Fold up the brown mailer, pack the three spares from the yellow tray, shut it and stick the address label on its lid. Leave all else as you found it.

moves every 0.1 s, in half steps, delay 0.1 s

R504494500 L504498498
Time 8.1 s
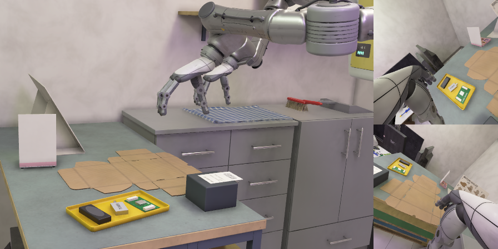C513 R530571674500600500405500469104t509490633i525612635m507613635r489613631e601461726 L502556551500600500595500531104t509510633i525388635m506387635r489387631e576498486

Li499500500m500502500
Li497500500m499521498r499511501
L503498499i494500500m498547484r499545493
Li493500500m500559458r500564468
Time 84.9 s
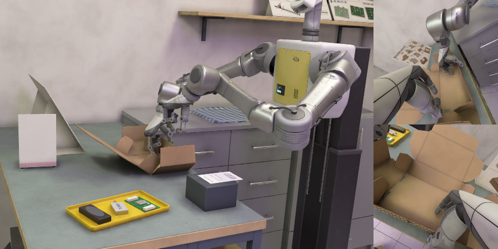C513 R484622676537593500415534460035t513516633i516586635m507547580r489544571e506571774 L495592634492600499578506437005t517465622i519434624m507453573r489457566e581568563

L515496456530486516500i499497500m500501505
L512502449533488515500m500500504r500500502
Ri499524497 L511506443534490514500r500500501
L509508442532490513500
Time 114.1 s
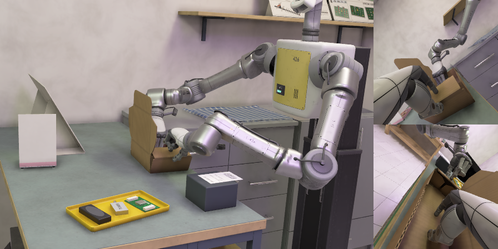C513 R477625670486599496524499403022t514525634i516578635m507547580r489543571e511578775 L494610632465580550539560431013t515471634i516429635m507453580r489457572e603601576

Ri500502501 L487498532498500503500t500499500i499500500
Rt501503500i500501501 L491506523493498500500
L494514513486496496500
L499526506483496494500t500498500i500501500
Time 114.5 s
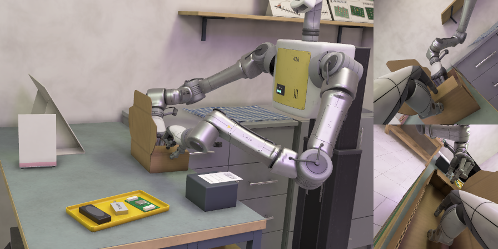C513 R477625670486599496524499403022t514525634i516578636m507547580r489543571e511578775 L492611636464581547539558429014t515471634i516428636m507453580r489457572e601602578

L497532505482496491500
Rt501503499 L498536508478496486500
L498534511474494482500
Rt500502499 L499520506481496486500t500499499i501503499
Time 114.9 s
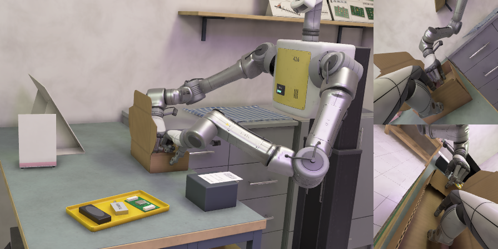C513 R477625670486599495524499403022t514524634i516578636m507547580r489543571e511578775 L492617637470589533545544422013t515470635i516427636m507453579r489457572e599601578

L501514503t501493498i502509498
Lt502480494i503521494m500501500r500500497
Lt503468489i505531488m500500497
Lt504465485i506533485m500500497r500500497
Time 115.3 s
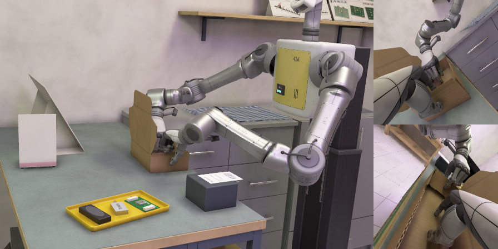C513 R477625670486599495524498403022t514524634i516577636m507547580r489543571e511578775 L492618637473593527548537420008t516467634i517434635m507452576r489456570e596599577

Ri499502500 Lt504466486m500500497r500500497
Rt500503500 Lt503468486m500500497r500500497
Lt503469487m500500497r500500497
Lt503470487m500500497r500500497
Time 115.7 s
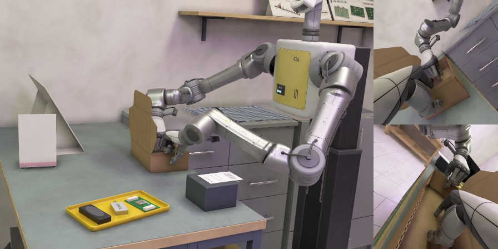C513 R477625670486599495524499403022t514524634i516577635m507547580r489543571e511578775 L492619637473593527548537420004t516463633i517435634m507452572r489456566e596599577

Lt503470487m500500497r500499497
Rt501503501i500503501 Lt503470487m500500497r500499497
Lt503470487r500499497
L501508505t503470487r500499498
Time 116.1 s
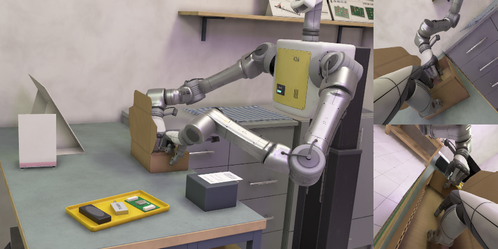C513 R477625670486599496524499403022t514524634i516577635m507547580r489543571e511578775 L492619637474593527548537420004t516463633i517435634m507452568r489455562e596599577

L501522505504500500500t503470487
L500536507t503471487r500498499
L500542512496500495500t503471487i506529486
L498546515485498491500t503472488
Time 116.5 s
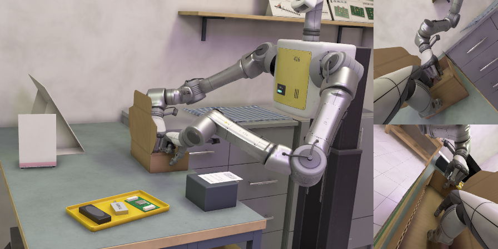C513 R477625670485599496524500403022t514524635i516577635m507547580r489543571e511578775 L492619637472592527548538421002t517461632i517436634m507451568r489454561e597599578

L496548518476496485500t503473489m500501500
Rt501502499i500504500 L495550520475496483500t502473489
L495548520485498486500t502473489i504522489
Lt503472488
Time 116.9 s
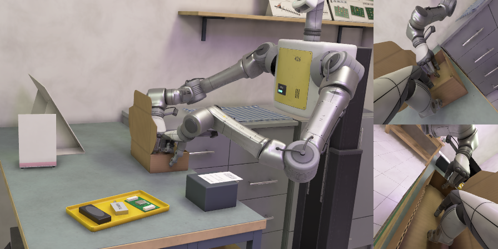C513 R477625670485599496524500403022t514524634i516577635m507547580r489543571e511578775 L491621637478597510552520417000t517462632i518443632m507451564r489453560e591596578

Ri500504501 Lt503471487
Lt503470487
Rt501503500 Lt503470487
Ri500505501 Lt503470488
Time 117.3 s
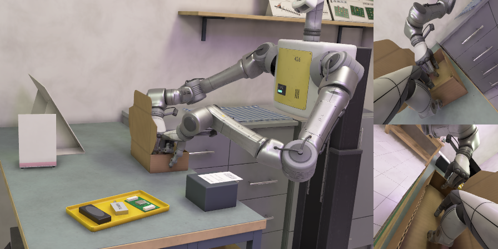C513 R477625670485599496524499403023t514523634i516577635m507547580r489543571e511578775 L491621637479597509552519417000t516463632i519444632m507451564r489453560e590596579

Rt501504500 Lt503470488
Lt503470487
Ri500505501 Lt503470487
R501516503t500501500i500508501 L502540513t503470487
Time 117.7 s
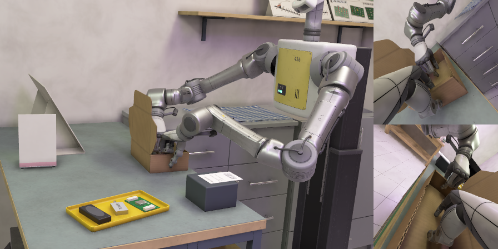C513 R477625670485599496524499403022t514524634i516577635m507547580r489543571e511578775 L491621637479597509552519417000t516464632i519444632m507451564r489453560e590596579

R501502503t500500499i500509501 L501532510502500497500t503470487
R502484501t500499500i500510501 L501522505501500498500t503470488
R501468498 L501512503t503470487
R501460498t499497501i500499500 L502504501501500498500t503470488
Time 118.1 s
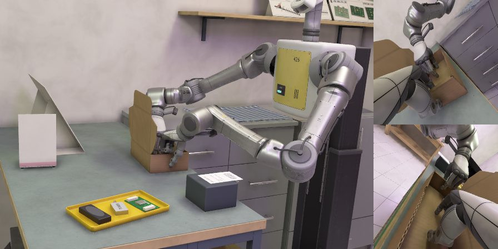C513 R477624670486599496524499403027t514523634i516586636m507547580r489543571e510578775 L491621637479597508552519417000t517463632i519444632m507451564r489453560e590596578

R500472500t500498500i500495499 L502502501t503471488i503520489
R502488501i500494499 Lt503471488i503521488
Lt503472488
Lt503472488
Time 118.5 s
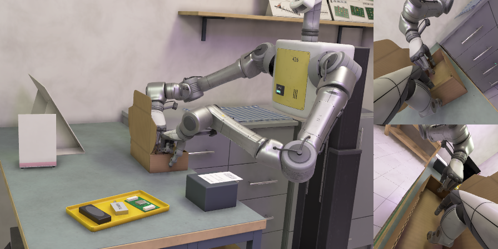C513 R477619670486599496524499403027t514521634i516582635m507547580r489543571e509575776 L491621637479597508552518417000t517462632i519442633m507451566r489453560e591596578

Lt503472488 B501501500
Lt502473488 B507506501
Lt502473488 B518514501
Lt502473488i504523487 B531523502
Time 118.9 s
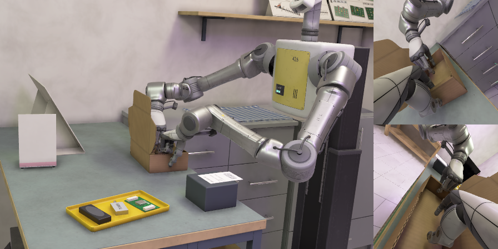C513 R476619668486599495524499403027t514521634i516581635m507547580r489543571e509575775 L490621636479597508552518417000t517461632i519442633m507451566r489453560e590596577

Lt502473488 B540530502
Lt502473488 B543533502
L502504497500500500500t502473488 B540531502
Lt502473488 B533525502
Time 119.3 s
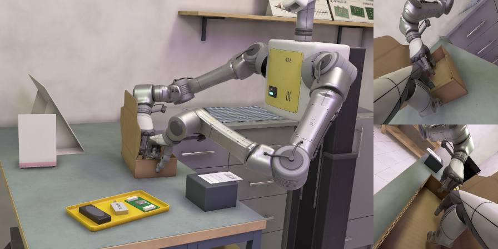C513 R465619649487599496525499403027t514521634i516581635m507547580r489543571e498575757 L479621617479597509553519417000t517461632i519442633m507451566r489453560e581596561

Lt502473488 B522516502
Lt502473488
Lt502473488i504522488
Lt502473488
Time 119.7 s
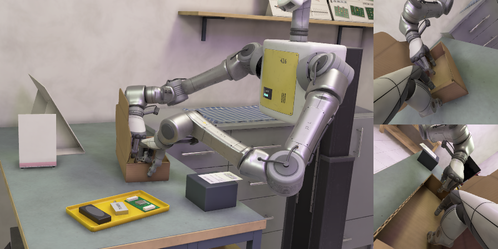C513 R461619640487599496525499403027t514521634i516581635m507547580r489543571e492575747 L475621608479597509553519417000t517461632i519442632m507451566r489453560e575596550

Lt502473488
Lt502473488
Lt502472488
Lt502473488
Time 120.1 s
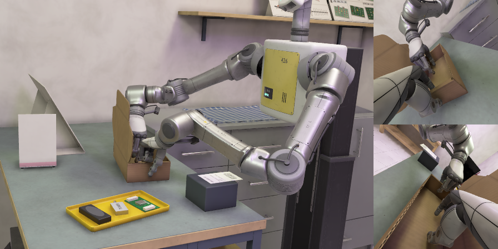C513 R461619641487599496525499403027t514521634i516581635m507547580r489543571e492575747 L475621609479597508553518417000t517462632i518442632m507451566r489453560e576596550

Lt501473488
Lt501473488
Lt501473488
L503498499500500500500t501476491i504520490
R503492499 L503494499t500488496i502509496
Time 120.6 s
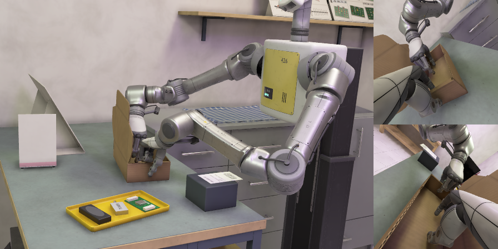C513 R461619641486599496525499403027t514521634i516581635m507547580r489543571e492575747 L475621609479597508553518417000t517462633i518442632m507451566r489453560e576596550

R503482499 L504490498503502499500t500501500i500501500m500499500
R502474501 L507484497504504498500i500499500m500500499
R502474501 L509484496504506498500t500501500m500500499
R502482501 L505488499i500500499
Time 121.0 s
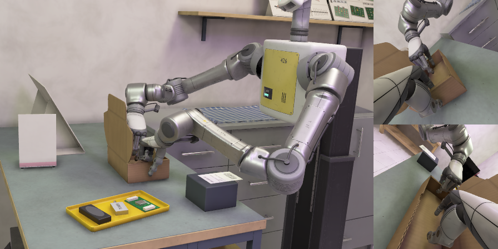C513 R461616641487599495525499403027t514521634i516581635m507547580r489543571e491574747 L476619608480598510552519417002t516464633i518440633m507451567r489453560e575595549

L503494499t500501500i500499500
R502496501 Lt499506500i499494501m500500502r500501502
Lt498512500i499485502m500501505r500502505
Lt498512501i498484502m500502509r500503507
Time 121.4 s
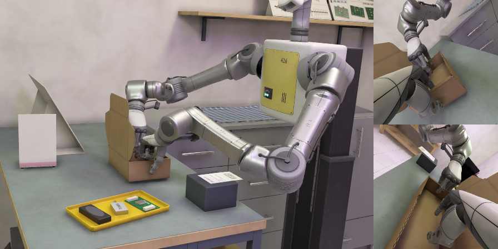C513 R461614641487599496525499403027t514521634i516581635m507547580r489543571e491573748 L476618608481598511551519416005t516466633i518438633m507451566r489453561e575594548

Lt499507501i499490501m500501505r500502507
L504498500m500501508r500501506
L504496500
Li500499500m499500505
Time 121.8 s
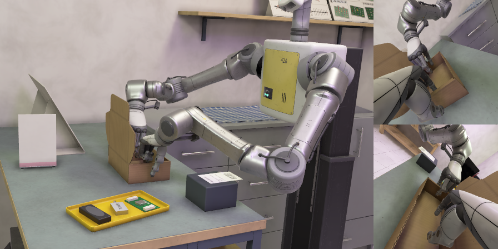C513 R461614641487599496525499403027t514521634i516581635m507547580r489543571e491573748 L476618608481598511551519416022t514477634i516423635m507453575r489456569e575594548

Lr500500501
Lm500500501
Lm500500501
R502496501
R502488501e498490496 L503490499e499490502
R503474499e499476495 L503474499e499476502
